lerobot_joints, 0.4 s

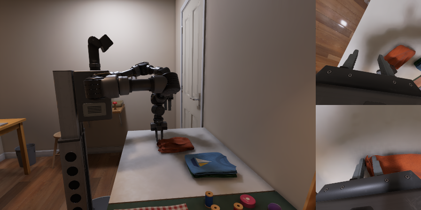R joints 93 1 -118 104 -63 -5 -69, 435 -39 15, 3 -1 -100, 99 -17 3, 23. L joints 108 21 -109 93 -69 21 -7, 553 141 187, -3 -15 -99, 18 -97 14, 58. Torso joints 718. Base. Camera 148 -1148 468, 24 95 -18, 97 -25 -2
{"right_j1.pos": 93.1, "right_j2.pos": 1.5, "right_j3.pos": -117.7, "right_j4.pos": 104.1, "right_j5.pos": -63.1, "right_j6.pos": -4.9, "right_j7.pos": -69.3, "right_grip.pos": 21, "left_j1.pos": 108.5, "left_j2.pos": 21.5, "left_j3.pos": -109.4, "left_j4.pos": 92.7, "left_j5.pos": -69.0, "left_j6.pos": 21.0, "left_j7.pos": -7.2, "left_grip.pos": 53, "t1.pos": 717.7, "forward.pos": 0.0, "left.pos": 0.0, "turn_left.pos": 0.0}

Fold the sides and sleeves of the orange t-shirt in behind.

{"right_j1.pos": 92.8, "right_j2.pos": 1.5, "right_j3.pos": -117.9, "right_j4.pos": 103.8, "right_j5.pos": -62.9, "right_j6.pos": -5.3, "right_j7.pos": -69.6, "right_grip.pos": 9, "left_j1.pos": 108.5, "left_j2.pos": 21.4, "left_j3.pos": -109.4, "left_j4.pos": 92.5, "left_j5.pos": -69.1, "left_j6.pos": 21.0, "left_j7.pos": -7.3, "left_grip.pos": 53, "t1.pos": 717.4, "forward.pos": 0.0, "left.pos": 0.0, "turn_left.pos": 0.0}
